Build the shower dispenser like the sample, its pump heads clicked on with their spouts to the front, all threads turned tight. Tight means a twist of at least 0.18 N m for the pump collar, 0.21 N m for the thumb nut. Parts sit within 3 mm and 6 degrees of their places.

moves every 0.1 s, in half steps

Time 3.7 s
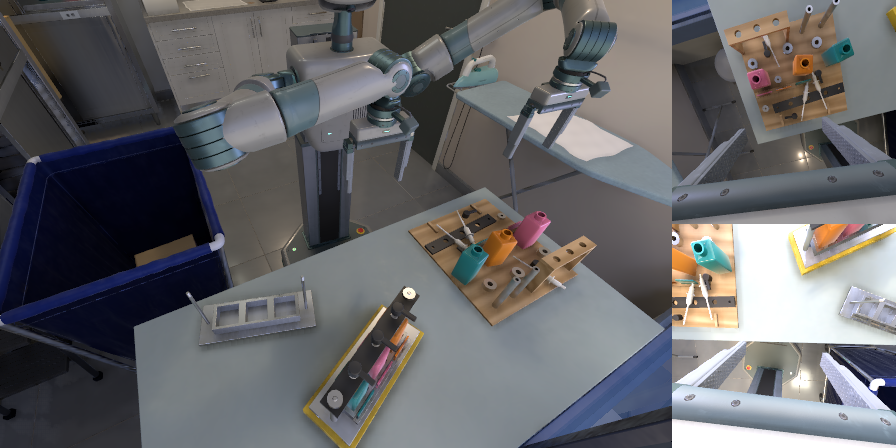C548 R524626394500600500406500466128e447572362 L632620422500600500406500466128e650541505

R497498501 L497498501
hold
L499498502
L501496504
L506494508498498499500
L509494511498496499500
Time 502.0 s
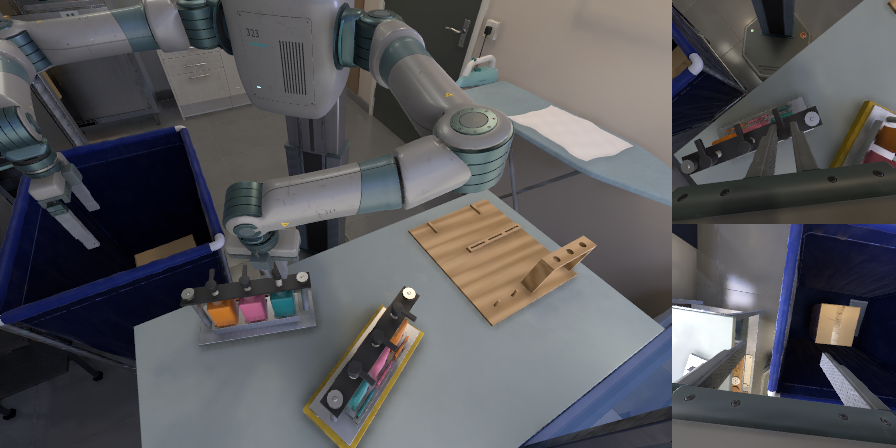C548 R350644373500600500454500589128e311566448 L467650342501598521600500494022e549564341

hold
hold
L500504500
L500508500
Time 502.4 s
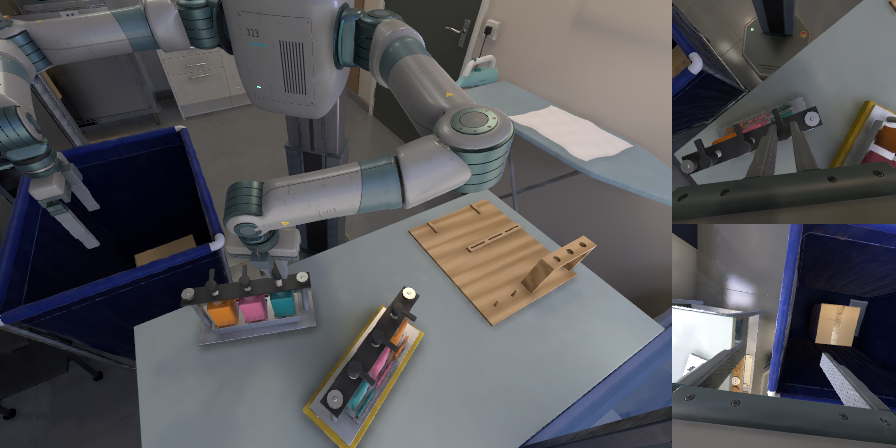C548 R350644373500600500454500589128e311566448 L467650342501598520600500495022e549564341

L500512500503500499500
L499512502
hold
L501506503
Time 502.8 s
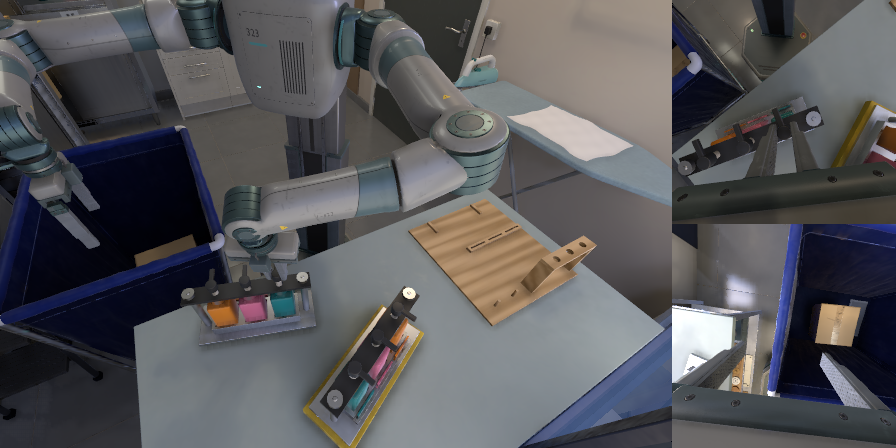C548 R350644373500600500454500589128e311566448 L467651342501598521600500495022e548565341

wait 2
L504514501
L503522503
L501528503
L501534503e494516500
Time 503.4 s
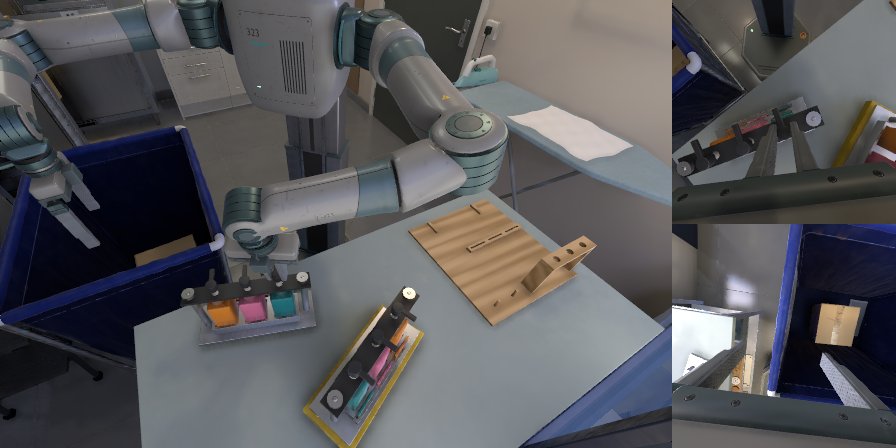C548 R350644373500600500454500589128e311566448 L467652342502598521600500495022e548565341

L501532503e494514500
hold
L503524503
hold
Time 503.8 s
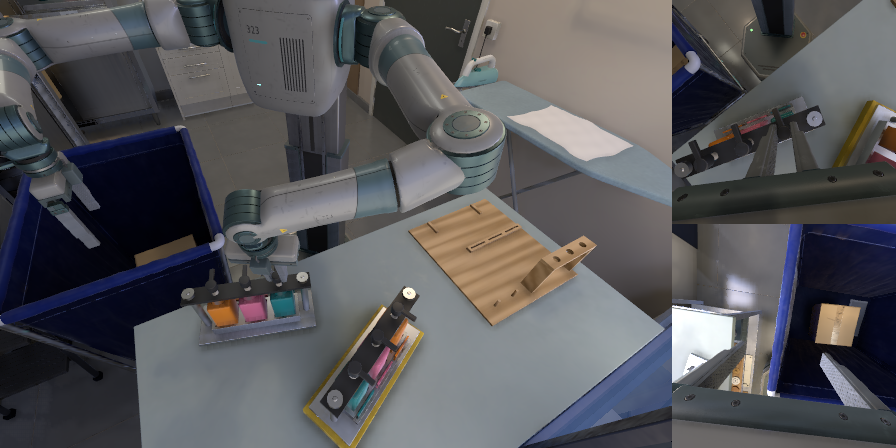C548 R350644373500600500454500589128e311566447 L467653342502598521600500494022e547565341

hold
L503516503
L503508503
L503500503
L503492503
hold
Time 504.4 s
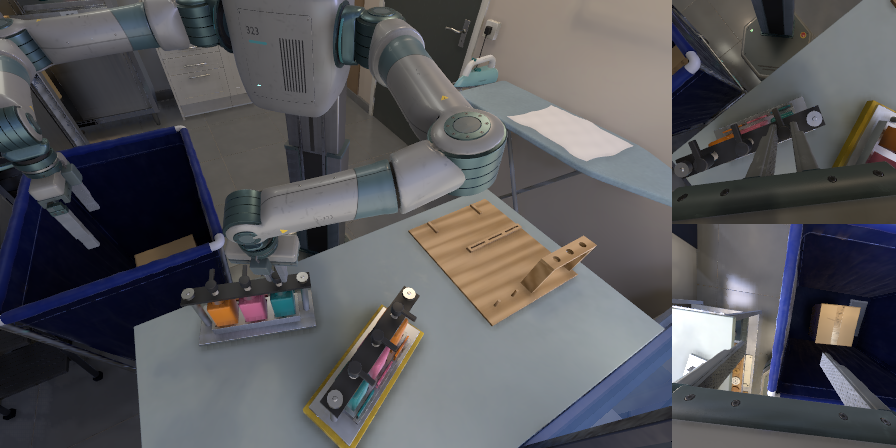C548 R350644372500600500454500589128e311566447 L467653342502598522600500494022e547565341

hold
hold
L501494503
hold
hold
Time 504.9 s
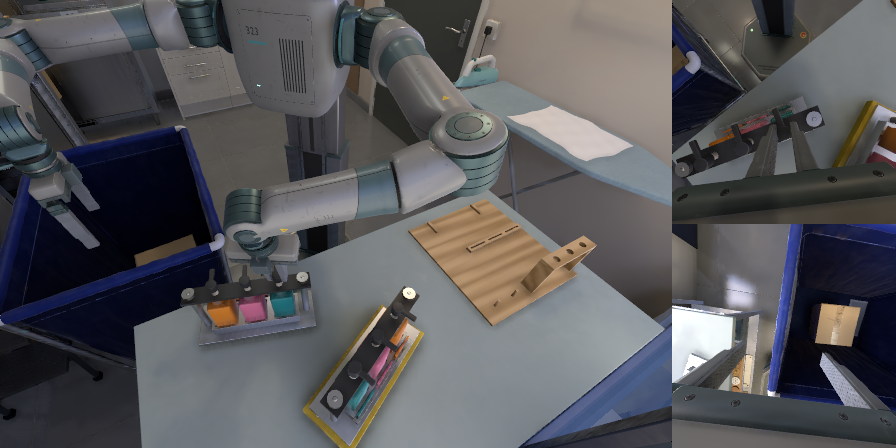C548 R350644373500600500454500589128e311566448 L467653342501598521600500495022e548565341

L501498503500500500514
L501500503
hold
hold
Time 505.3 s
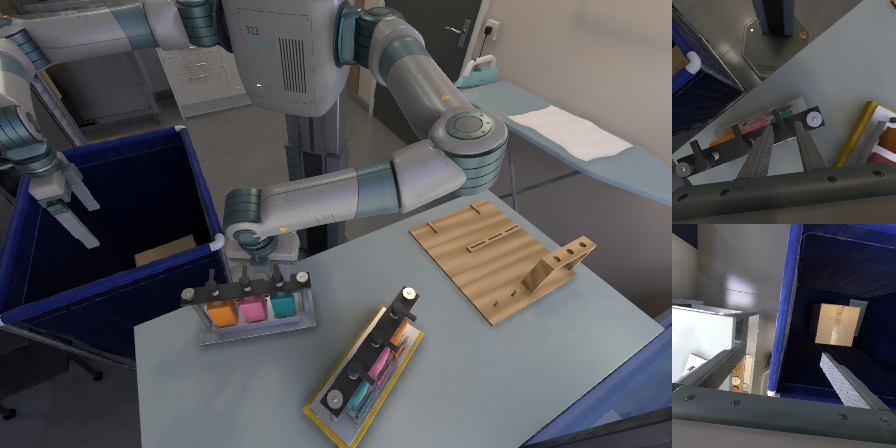C548 R350644373500600500454500589128e311566448 L467653342502598521600500495036e547565341

hold
hold
hold
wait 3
L502476501
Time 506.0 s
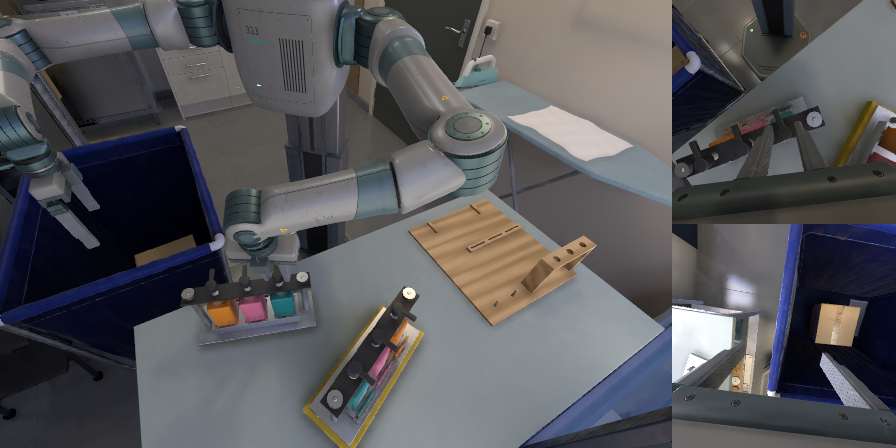C548 R350644373500600500454500589128e311566448 L467653342502598521600500495036e547565341

L504450501499500502524
L511418504e516454501
Re501500496 L525402508e527444507
L550396514500500500500e546438513
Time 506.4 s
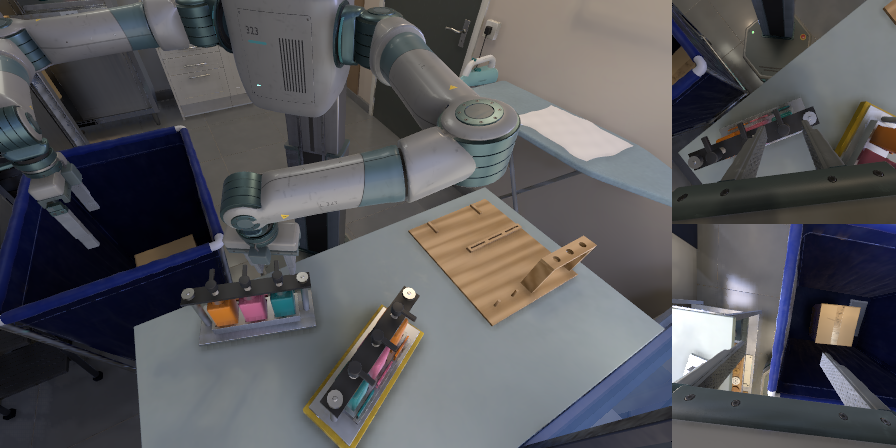C548 R350644373500600500454500589128e311566448 L468643342501598521600500495060e550559341

L573398520
L592404526
L600412529
L592428526
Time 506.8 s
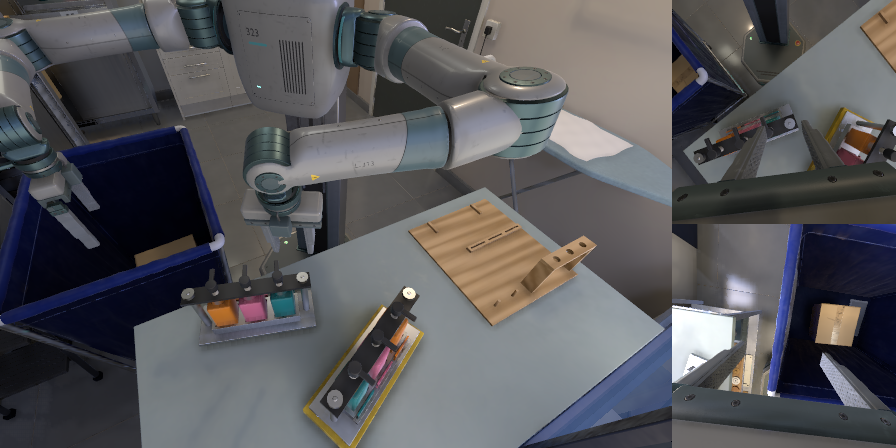C548 R350644373500600500454500589128e311566448 L480628345501598521600501495060e564551346

L573444520
L546466513
hold
L509494505
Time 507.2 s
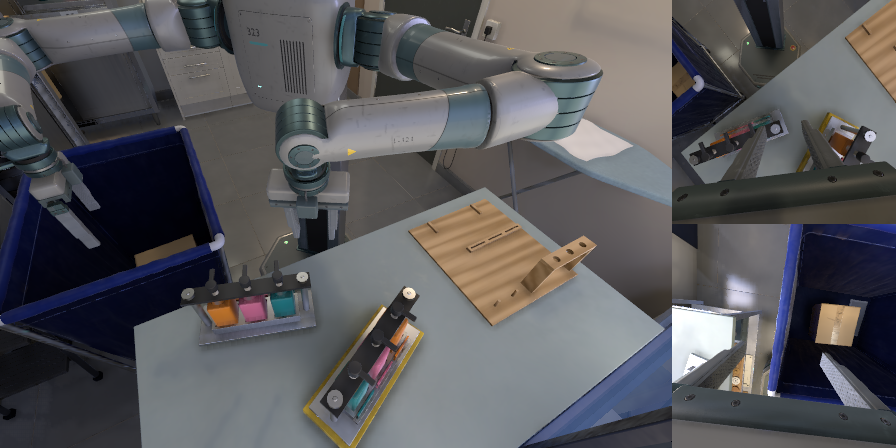C548 R350644373500600500454500589128e311566447 L490621348501598521600501495060e572548350

hold
hold
hold
hold
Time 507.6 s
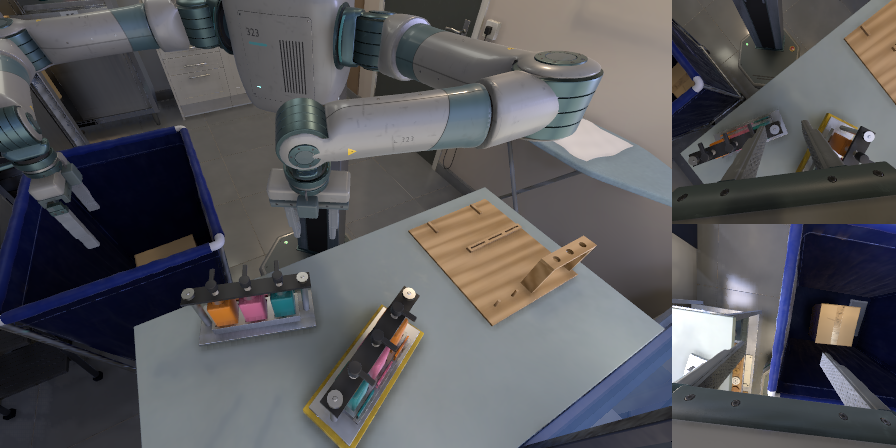C548 R350644373500600500454500589128e311566447 L490621348501598521600500495060e573548350

hold
hold
hold
hold
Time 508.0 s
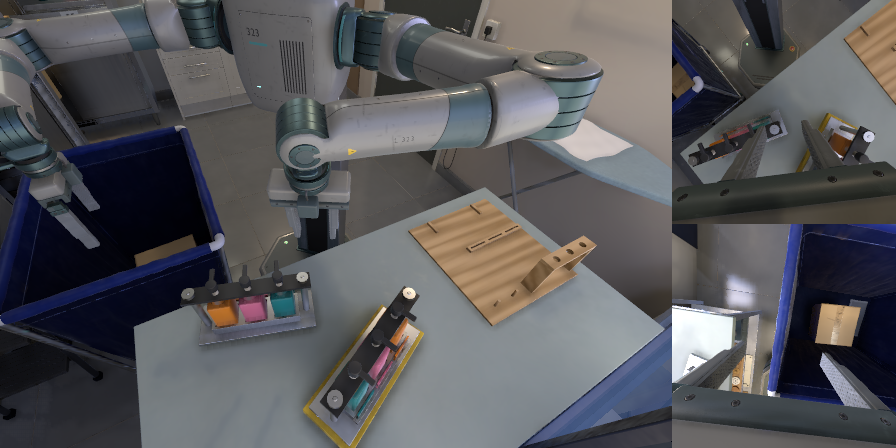C548 R350644373500600500454500589128e311566447 L490621348501598521600500495060e573548350

hold
hold
hold
hold
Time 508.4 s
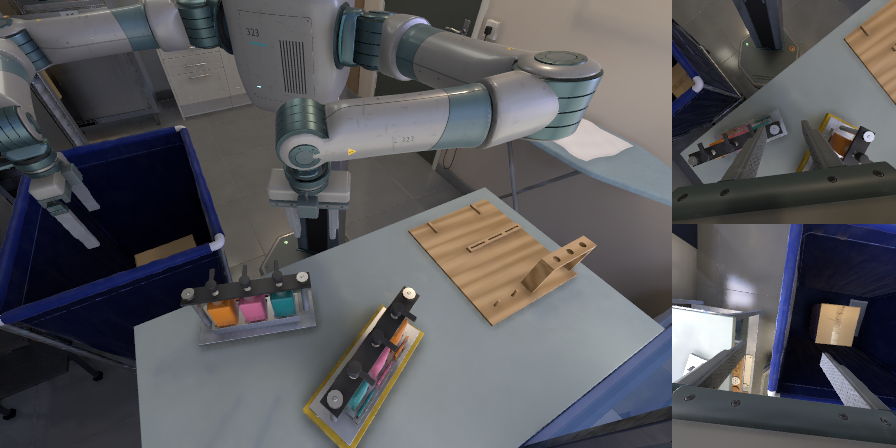C548 R350644373500600500454500589128e311566447 L490621348501598521600500495060e573548350

done
